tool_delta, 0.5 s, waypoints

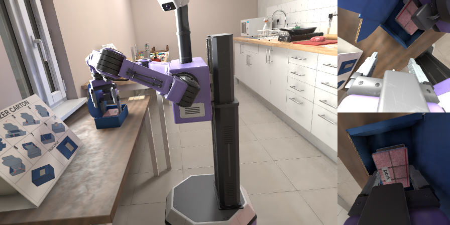R -374 395 1252, 0 100 0, -100 0 4, 81. L -356 300 1112, 0 100 0, 88 0 48, 87. Base. Camera 453, -4 33 94, 99 12 0

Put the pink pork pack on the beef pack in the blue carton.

R500500529500500499494 L500500500500500500500 B500500500
